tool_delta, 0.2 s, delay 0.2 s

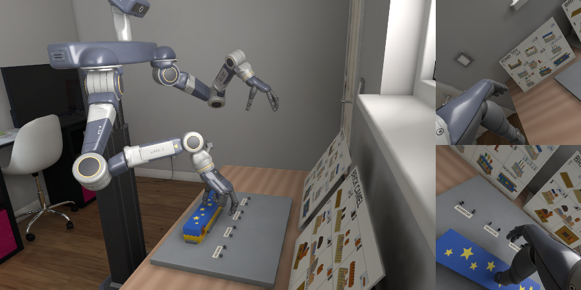R -25 499 893, -19 98 6, 93 20 -32, 77, tips 15 1 124, 24 92 125, 7 92 126, -10 41 64, -22 40 58. L 174 253 1285, 0 100 0, -95 0 33, 96, tips 15 12 123, 21 -106 124, 4 -106 125, -13 -107 122, -28 -104 102. Base. Camera 579, -2 30 95, 100 5 0

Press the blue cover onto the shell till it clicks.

R501508518501500500499t500501500i500500500m500500500r500499502l501500501 L500501500 B500500500
